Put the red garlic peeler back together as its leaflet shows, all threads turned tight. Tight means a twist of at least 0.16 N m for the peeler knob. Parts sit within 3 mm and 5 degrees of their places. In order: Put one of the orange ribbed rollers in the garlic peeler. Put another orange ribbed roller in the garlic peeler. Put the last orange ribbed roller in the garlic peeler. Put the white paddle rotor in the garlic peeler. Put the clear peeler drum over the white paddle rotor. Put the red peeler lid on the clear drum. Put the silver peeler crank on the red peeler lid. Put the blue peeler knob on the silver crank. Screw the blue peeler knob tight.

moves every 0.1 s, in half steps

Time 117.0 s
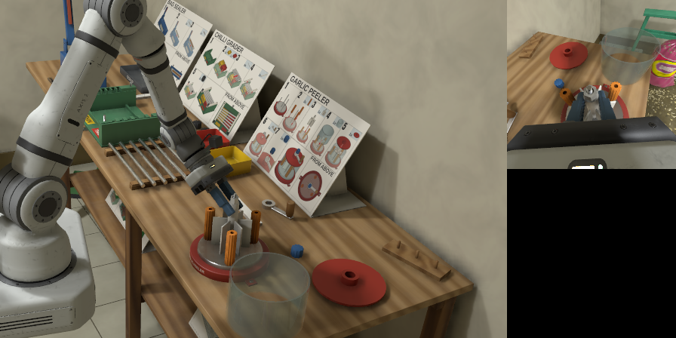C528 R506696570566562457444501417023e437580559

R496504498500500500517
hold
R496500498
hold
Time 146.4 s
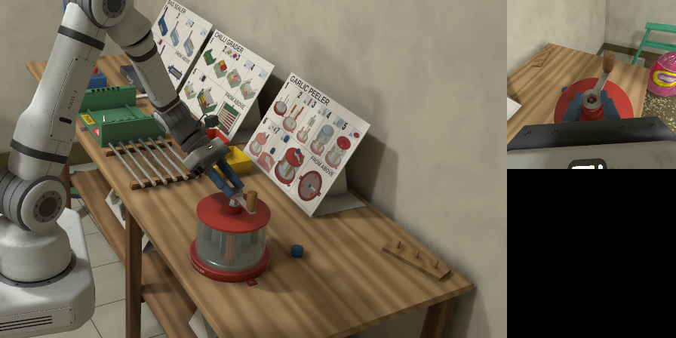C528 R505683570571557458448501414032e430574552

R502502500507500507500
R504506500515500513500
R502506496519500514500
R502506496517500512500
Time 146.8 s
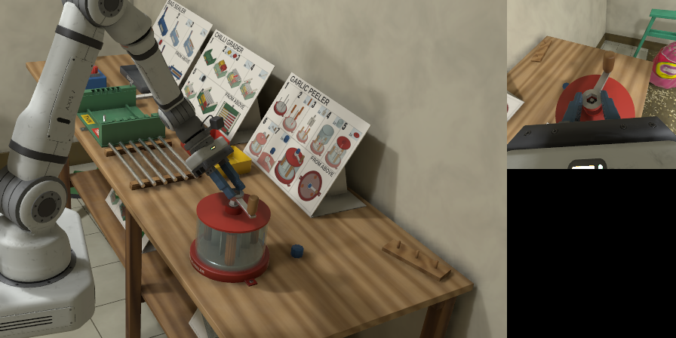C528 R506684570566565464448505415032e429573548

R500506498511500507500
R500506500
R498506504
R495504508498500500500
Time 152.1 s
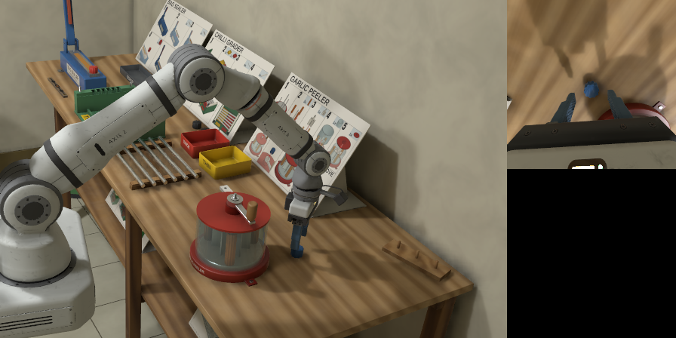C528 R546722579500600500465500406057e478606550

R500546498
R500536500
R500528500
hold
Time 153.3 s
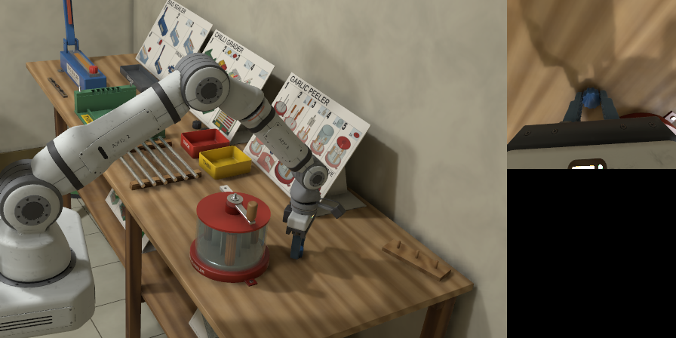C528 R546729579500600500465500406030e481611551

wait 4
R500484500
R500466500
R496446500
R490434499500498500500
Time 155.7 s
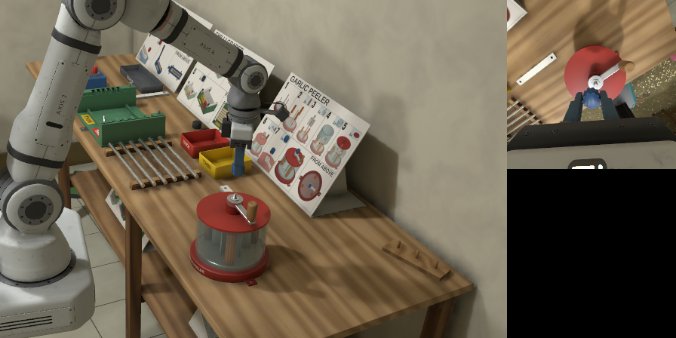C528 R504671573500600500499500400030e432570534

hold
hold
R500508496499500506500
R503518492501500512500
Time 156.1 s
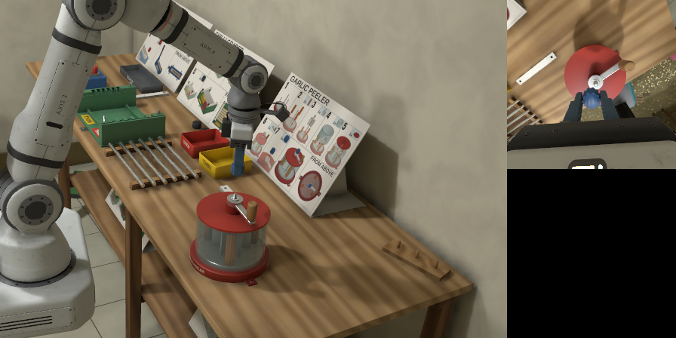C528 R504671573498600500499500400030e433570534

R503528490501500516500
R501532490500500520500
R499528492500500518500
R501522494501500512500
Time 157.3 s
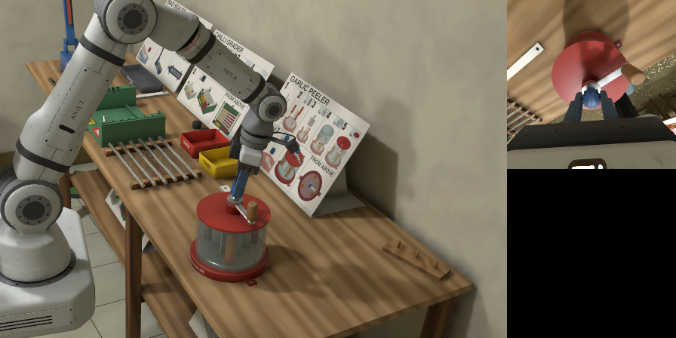C528 R505684571480598500499500400030e446576537

R494504499499500488500
R498502500500500478500
R498502500500500474500
R500506500500500476500
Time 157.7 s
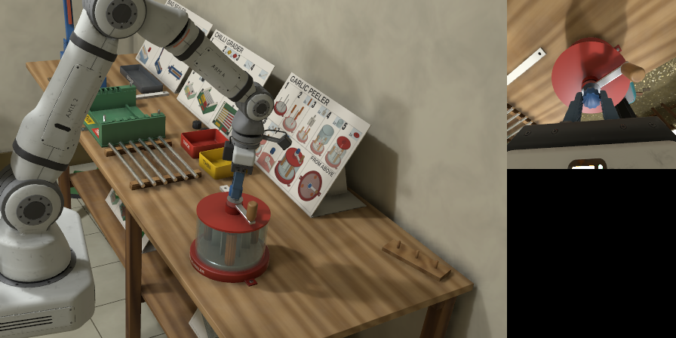C528 R504685571493600500499500400030e440573536

R502504500499500486500
hold
R500500500500500498500
hold
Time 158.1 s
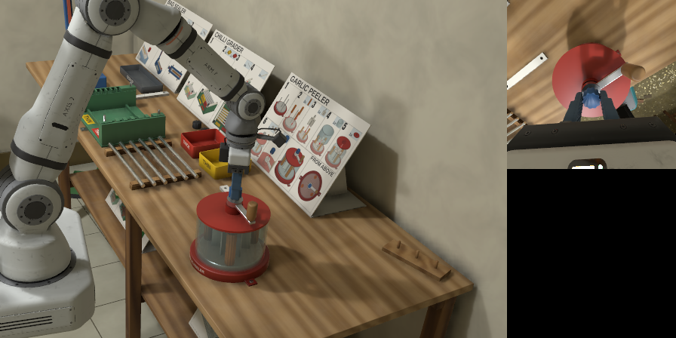C528 R504685571499600500499500400030e438572536

hold
R500502500
R500502500500508500500
R500502500500544500500
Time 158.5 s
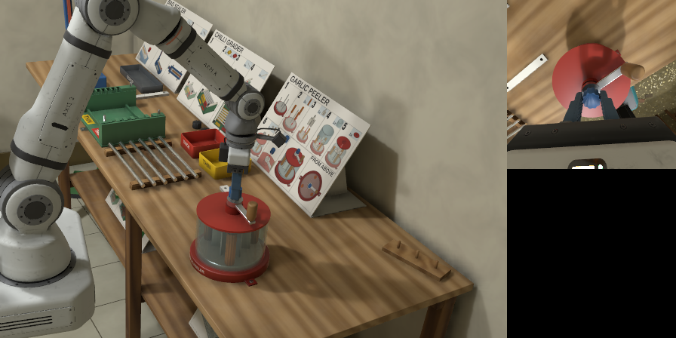C528 R504685571500600500494500400030e438572536

R500502500500584500500
R500502500500606500500
R500502500498610500500
R500502500498612500500
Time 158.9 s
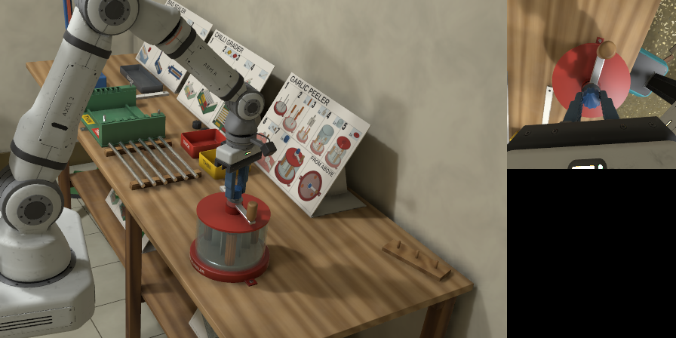C528 R504685571500600500428500430030e438572536

R500502500498612500500
R500502500498612500500
R500502500498610500500
R500502500498610500500
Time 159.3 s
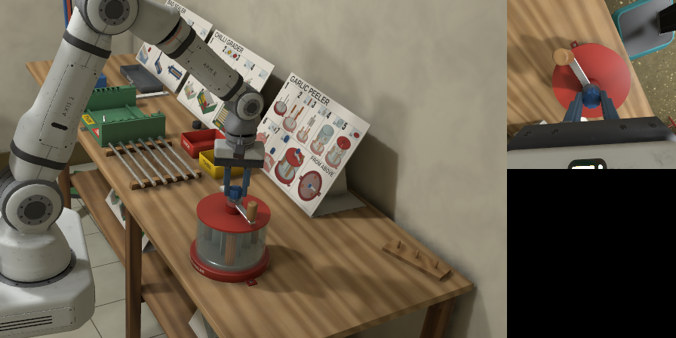C528 R504685571500600500400500503030e438572536

R500502500500610500500
R500502500500612500500
R500502500498612502500
R500502500500612502500
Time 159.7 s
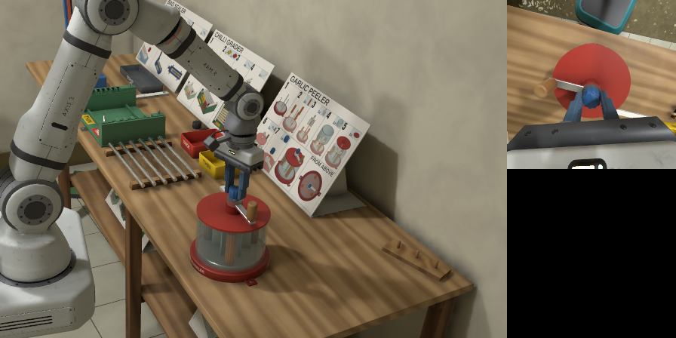C528 R504685571500600500433500574030e438572536

R500502500500610500500
R500502500500610500500
R500502500500610500500
R500502500500612500500
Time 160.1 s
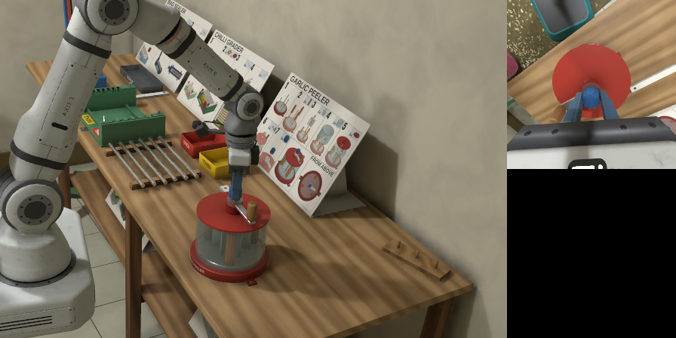C528 R504685571500600500506500600030e438572536

R500502500500612500500
R500502500500610500500
R500502500498610500500
R500502500500612502500
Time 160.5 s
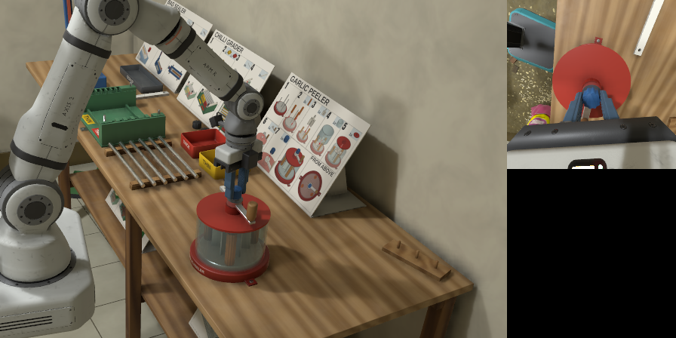C528 R504685571500600500576500566030e438572536

R500502500500612500500
R500502500498610500500
R500502500500610502500
R500502500500610502500
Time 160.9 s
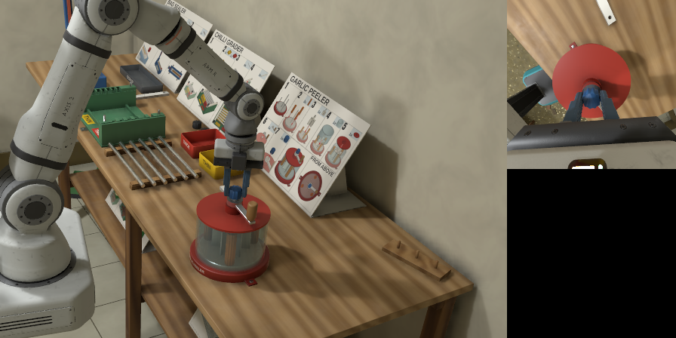C528 R504685571500600500600500491030e438572536

R500502500500610502500
R500502500500610502500
R500504500500604502512
R500504500500566502500
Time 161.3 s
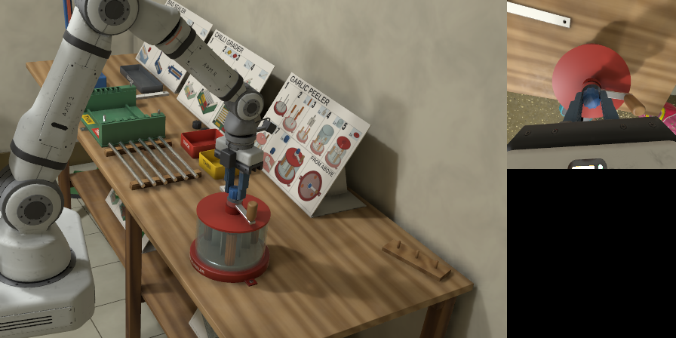C528 R504686571500600500567500426034e438572536

R500502500500526502500
hold
R500498500500492500500
R500500500500456500500
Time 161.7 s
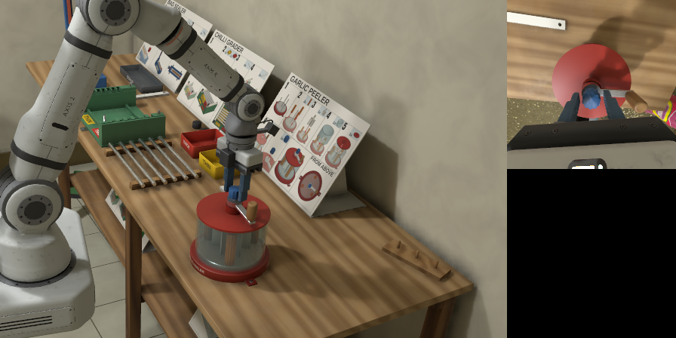C528 R504686571500600500567500426042e438572536

R500500500500416500500
R500500500500396500500
R500500500500392500500
R500500500502392500500
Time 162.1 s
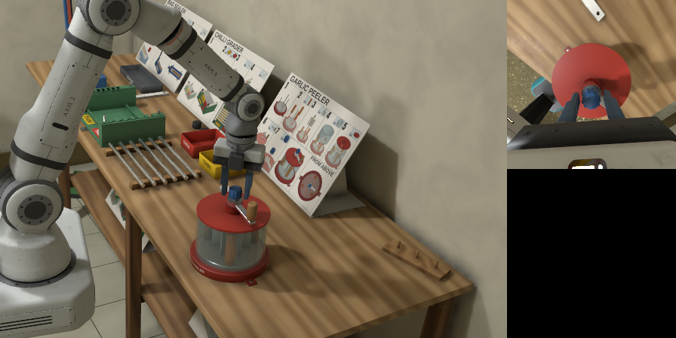C528 R504686571500600500600500491042e438572536

R500500500502392500500
R500500500500392500500
R500500500500392500500
R500500500500392500500
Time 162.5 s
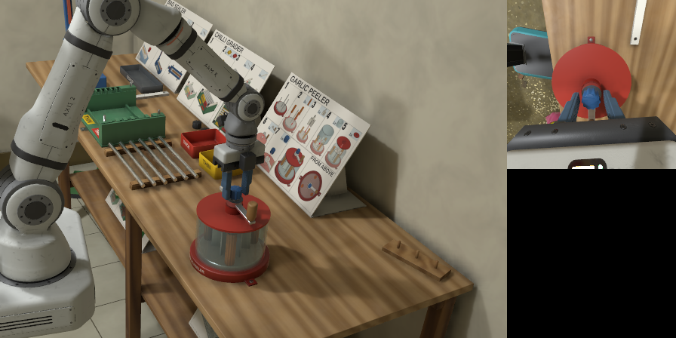C528 R504686571500600500577500564042e438572536

R500498498502392500500
R500498500500392500500
R500500500500392500500
R500500500500392500500
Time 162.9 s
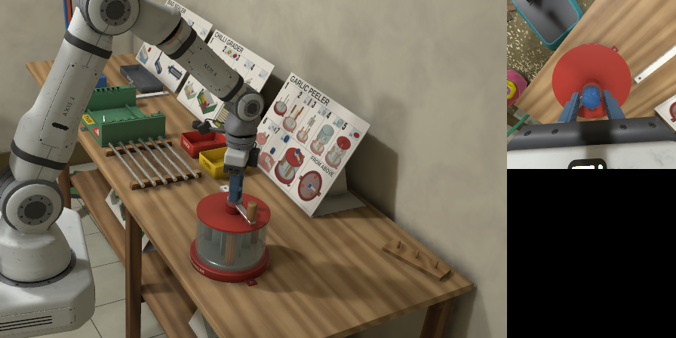C528 R504686571500600500509500600042e438572536

R500500500500392500500
R500500500500392500500
R500500500500392500500
R500500500500392500500
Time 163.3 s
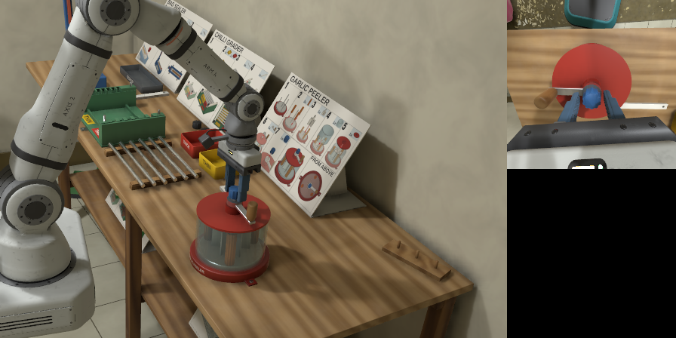C528 R504686571500600500436500577042e438572536

R498498500500392500500
R498500500500392500500
R500500500500392500500
R500500500500392500500
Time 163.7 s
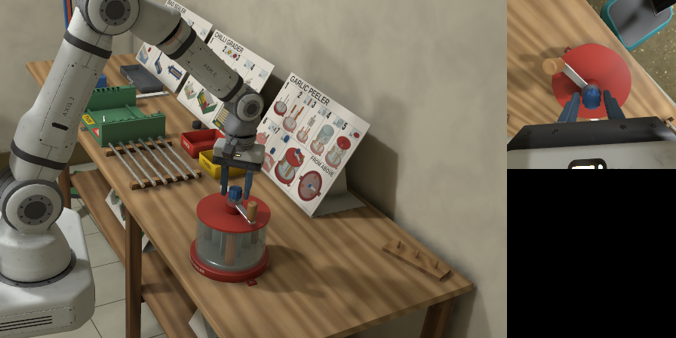C528 R504686571500600500400500509042e438572536

R500498500500392500500
R500498500500392500500
R500500500500392500500
R500500500500392500500
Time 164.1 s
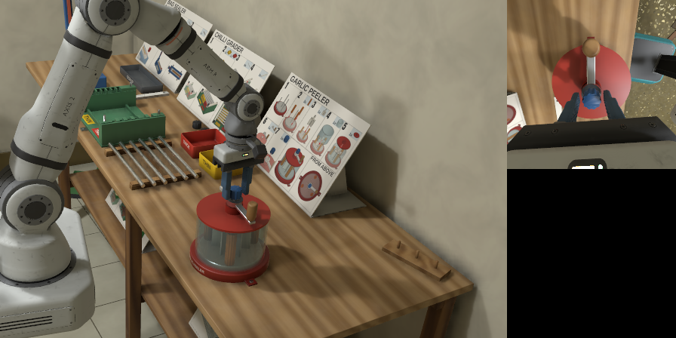C528 R504686571500600500423500436042e438572536

R500500500500392500500
R500500500500392500500
R500500500500392500500
R500500500502392500500
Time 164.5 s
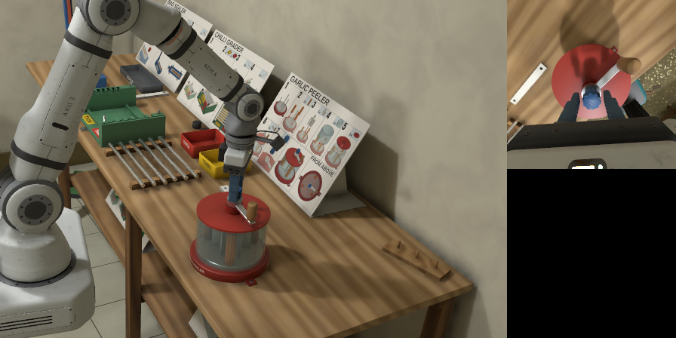C528 R504686571500600500491500400042e438572536

R500500500502400502500
R500500500500436500500
hold
R498498500500496500500
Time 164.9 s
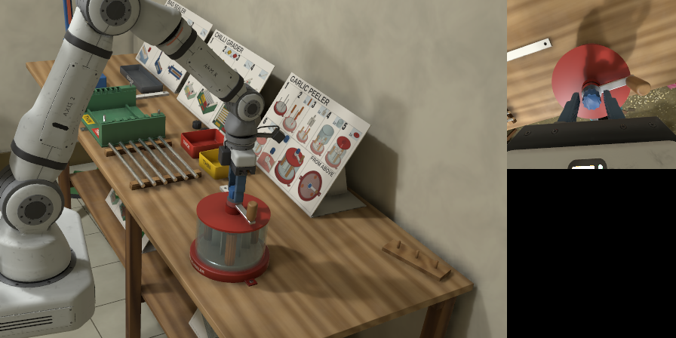C528 R504686571500600500529500404042e438572536

R500498498500500500460
R500500500500500500460
R500500500500502500460
R500500500500500500462
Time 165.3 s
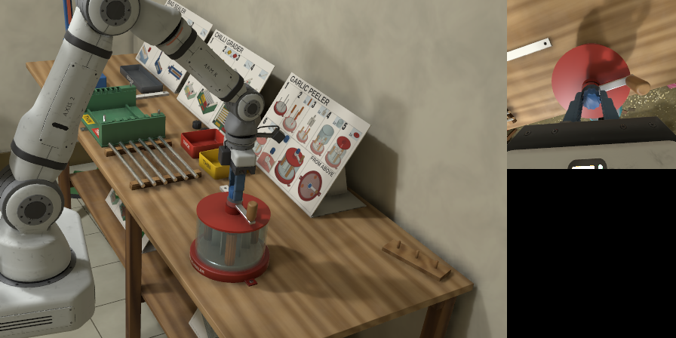C528 R504686571500600500528500404030e438572536

R500500500500500500500
hold
hold
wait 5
R500500500500544500500
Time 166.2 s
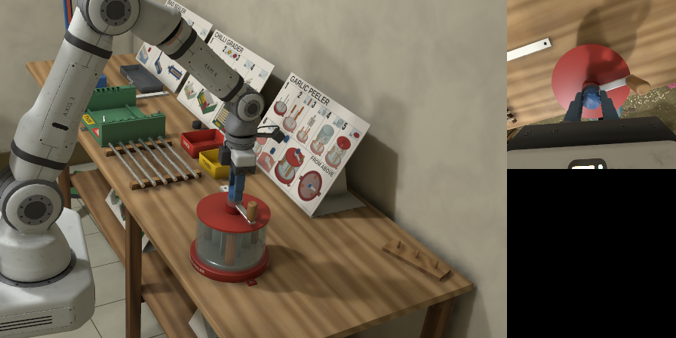C528 R504686571500600500526500403030e438572536

R500502500500588500500
R500502500500606500500
R500502500500606500500
R500502500500608500500
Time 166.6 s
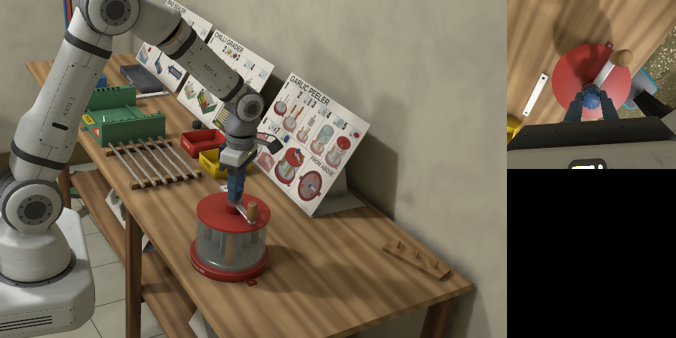C528 R504686571500600500452500412030e438572536

R500502500498608500500
R500502500498608500500
R500502500500608500500
R500502500500608500500
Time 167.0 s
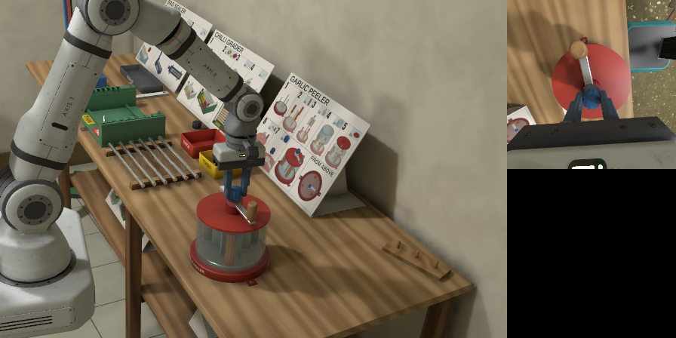C528 R504686571500600500404501472030e438572536

R500502500500608500500
R502502500500608502500
R502502500500608502500
R502502500498608500500
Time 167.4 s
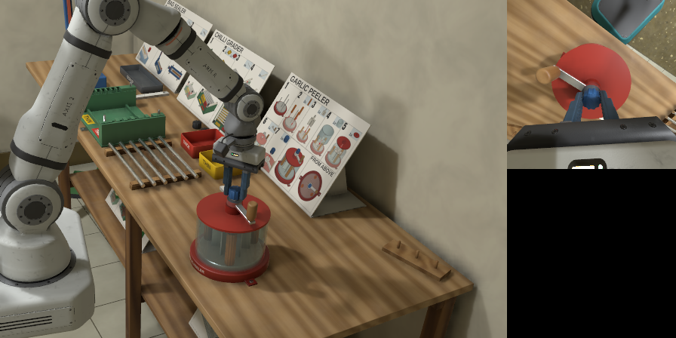C528 R504686571500600500412500547030e438572536

R502502500500608500500
R502502500500608500500
R502502500498610500500
R502502500500608500500
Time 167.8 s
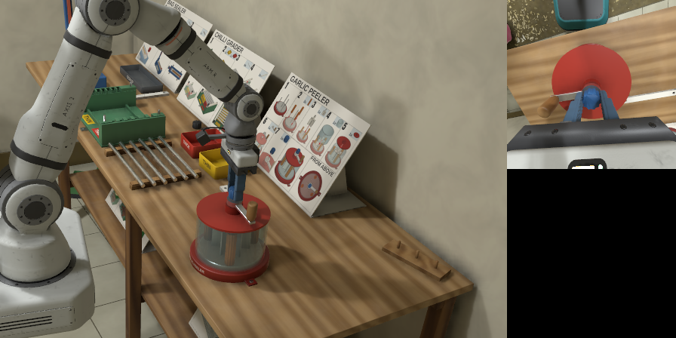C528 R504686571500600500472500596030e438572536

R502502500500608500500
R502502500500608500500
R502502500500608500500
R502502500500608502500
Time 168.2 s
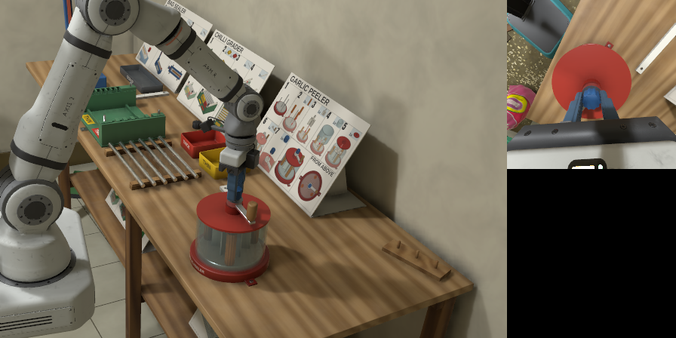C528 R504686571500600500547500588030e438572536

R502502500500608502500
R502502498498608500500
R502502498498608500500
R502502498500608502500
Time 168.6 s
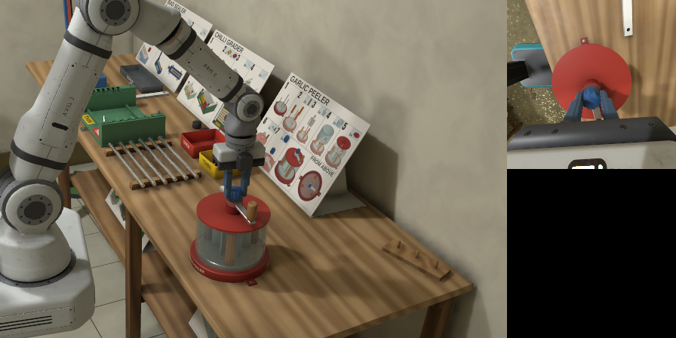C528 R504686571500600500596500529030e438572536

R502502498500608502500
R502502498498608502500
R500502498498608502500
R500502498500608500500
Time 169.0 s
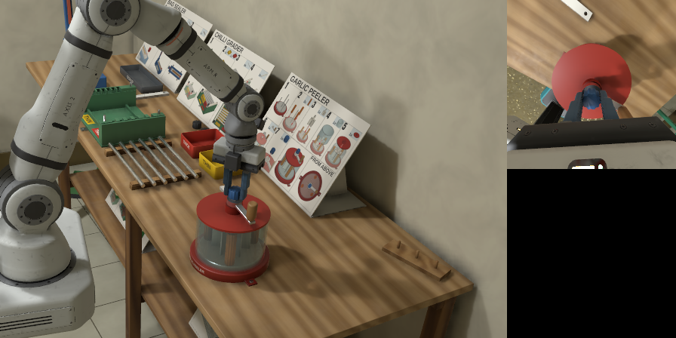C528 R504686571500600500588500453029e438572536

R500502500500602500513
R500502500500566500500
hold
R500500498500504500500
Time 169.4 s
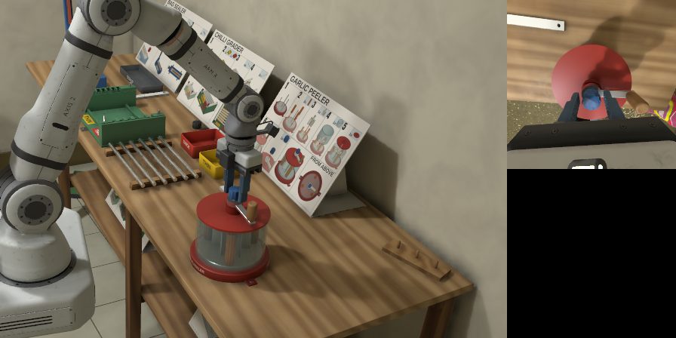C528 R504687571500600500564500423043e438572536

R500498498500492500500
R500498500500456500500
R500500500500416500500
R500500500500396500500
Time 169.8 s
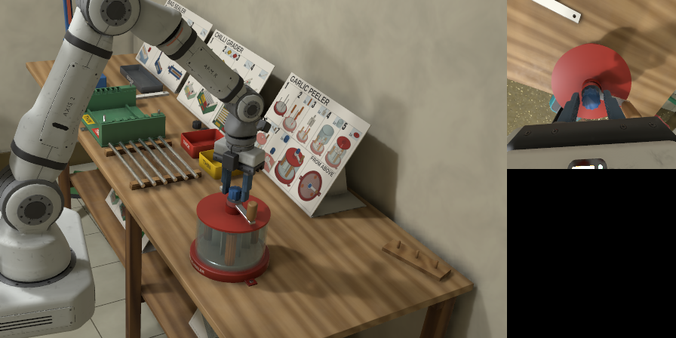C528 R504686571500600500589500454043e438572536

R500500500500392500500
R500500500500392500500
R500500500500392500500
R500500500500392500500
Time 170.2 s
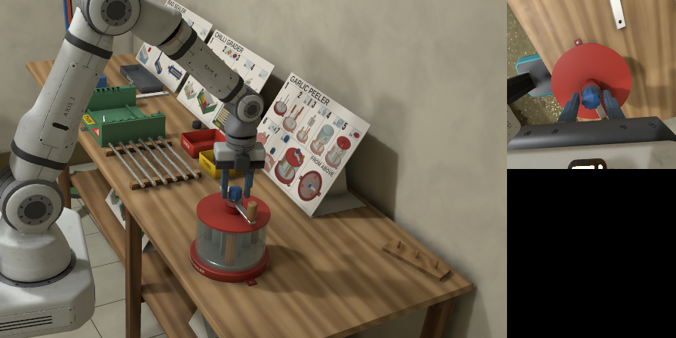C528 R504687571500600500595500530043e438572536

R500500500500392500500
R500498500500392502500
R500498500500392502500
R500500500502392500500
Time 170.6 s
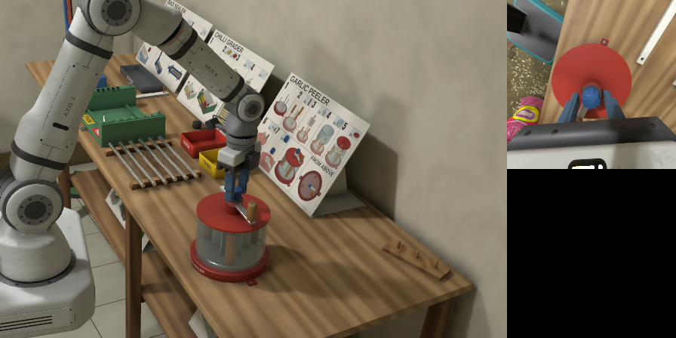C528 R504686571500600500546500589043e438573536

R500500500502392500500
R500500500500392500500
R500500500500392500500
R500500500500392500500
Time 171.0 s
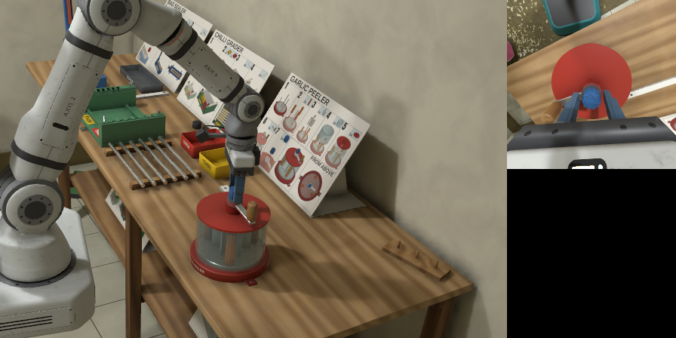C528 R504686571500600500470500595043e438573536

R500500500500392500500
R500500500500392500500
R500500500500392500500
R498498500500392500500
